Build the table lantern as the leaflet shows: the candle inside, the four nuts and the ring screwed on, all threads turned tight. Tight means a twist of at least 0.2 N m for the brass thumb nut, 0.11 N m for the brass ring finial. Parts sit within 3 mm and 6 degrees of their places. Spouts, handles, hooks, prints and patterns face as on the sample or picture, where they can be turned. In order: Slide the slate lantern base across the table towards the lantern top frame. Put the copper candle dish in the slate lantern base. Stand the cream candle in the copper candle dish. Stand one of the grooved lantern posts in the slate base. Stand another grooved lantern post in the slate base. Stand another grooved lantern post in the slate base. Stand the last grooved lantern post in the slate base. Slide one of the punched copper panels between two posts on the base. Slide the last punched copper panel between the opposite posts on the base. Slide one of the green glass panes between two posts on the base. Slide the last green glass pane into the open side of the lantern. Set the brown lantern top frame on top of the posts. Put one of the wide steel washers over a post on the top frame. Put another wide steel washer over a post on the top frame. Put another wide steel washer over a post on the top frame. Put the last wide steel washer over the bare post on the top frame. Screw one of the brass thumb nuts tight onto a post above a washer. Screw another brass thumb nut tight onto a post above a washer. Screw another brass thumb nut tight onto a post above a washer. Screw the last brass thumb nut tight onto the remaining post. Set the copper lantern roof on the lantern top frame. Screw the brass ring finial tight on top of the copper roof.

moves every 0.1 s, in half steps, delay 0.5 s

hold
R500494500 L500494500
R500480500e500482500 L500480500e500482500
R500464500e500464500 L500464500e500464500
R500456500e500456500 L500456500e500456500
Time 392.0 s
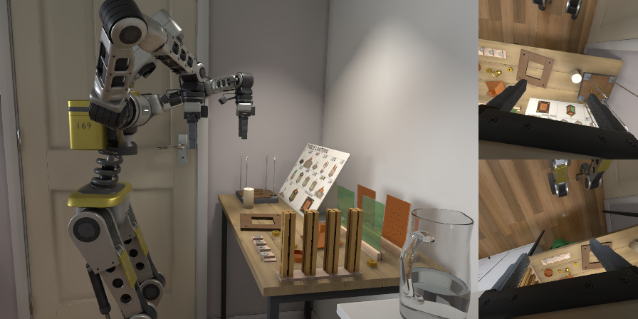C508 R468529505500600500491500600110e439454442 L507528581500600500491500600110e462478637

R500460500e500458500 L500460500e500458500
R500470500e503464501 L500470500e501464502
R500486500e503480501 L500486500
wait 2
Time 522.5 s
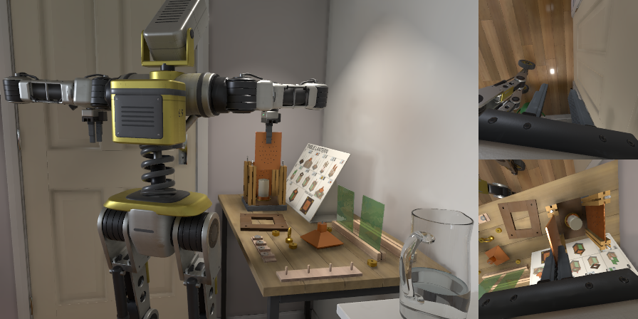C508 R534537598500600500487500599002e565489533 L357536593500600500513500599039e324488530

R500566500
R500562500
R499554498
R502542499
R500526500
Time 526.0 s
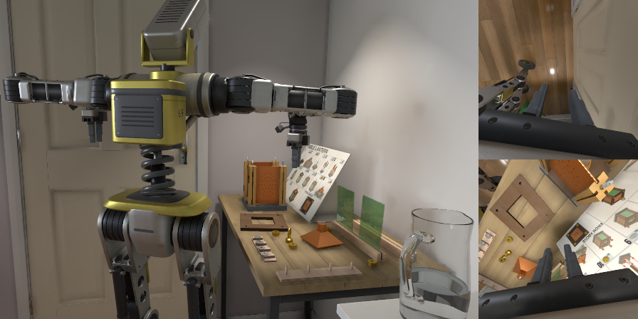C508 R560555570499600500549500587022e578495501 L357536593500600500513500599039e324488530

R552508444500536500500
R552506444499536498500
R551506443497536499500
R551508443498536501503
R550508446500536500500
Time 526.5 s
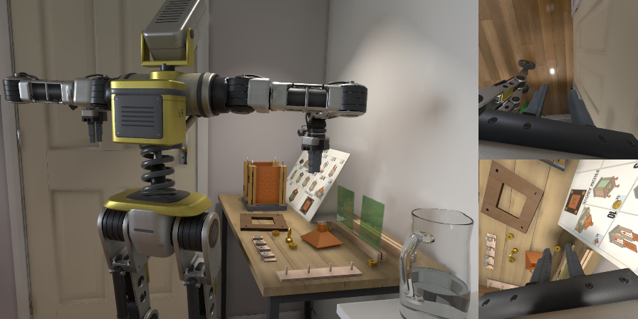C508 R576557552500600501578500562028e579493481 L357536593500600500513500599039e324488530

R548506449500534500500
R536506460500524500500
R522504476500516500500
R510500489
hold
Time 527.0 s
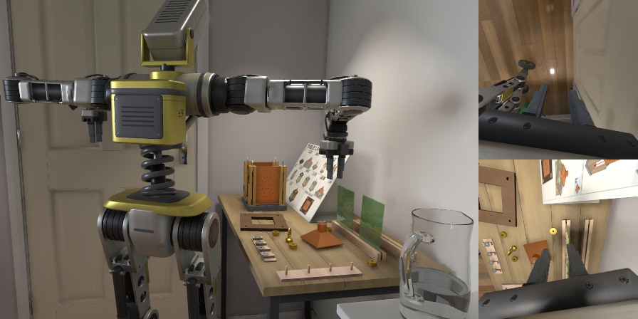C508 R589559538500600500594500535031e577490470 L357536593500600500513500599039e324488530

hold
R501510502
R501522502
R500538500
R497550499
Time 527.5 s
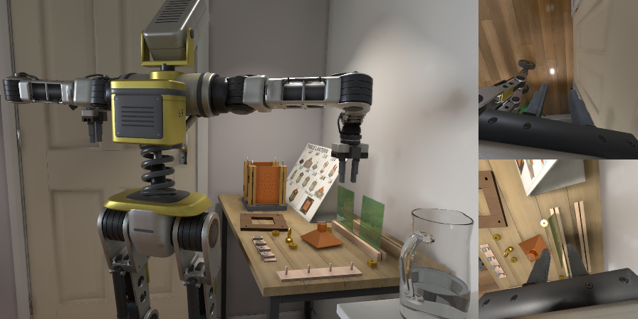C508 R596560531499600500598501518031e575489464 L357536593500600500513500599039e324488530

R498552501
R500550500
R500540500
R500526500
R500512500
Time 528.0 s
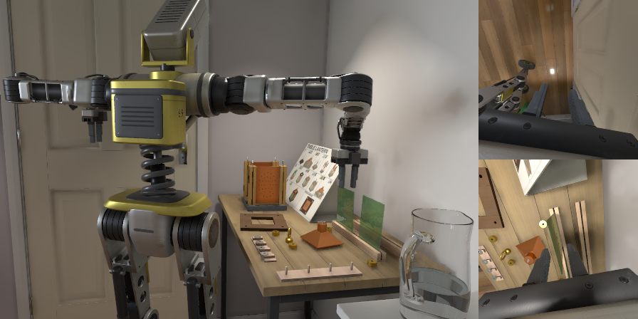C508 R596568531499600500598501519031e575489466 L357536593500600500513500599039e324488530

hold
hold
R500500500499500498469
hold
hold
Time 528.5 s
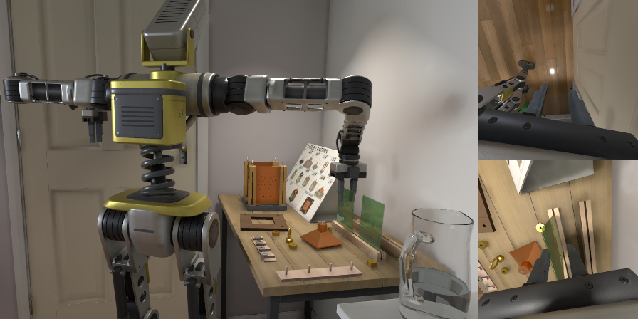C508 R596577531499600500598501519031e576491469 L357536593500600500513500599039e324488530

hold
hold
hold
R500488500
R500476500
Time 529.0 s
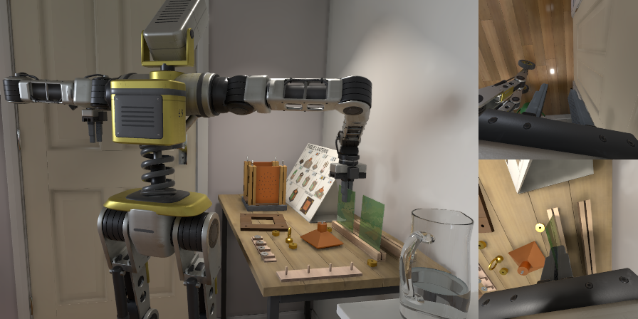C508 R596577531500600499598500519003e576491469 L357536593500600500513500599039e324488530

R500464500
R498452501
R495432508
R492416517e497502488
R483414533501502502500
R474416548
R466424561
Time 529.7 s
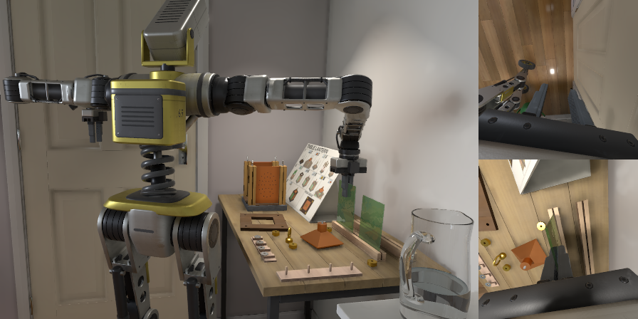C508 R596569531500600499598500519003e576489466 L357536593500600500513500599039e324488530

R461432568
R457446576e514502569
R454460583500502500500e512496581
R453468588
R453468588
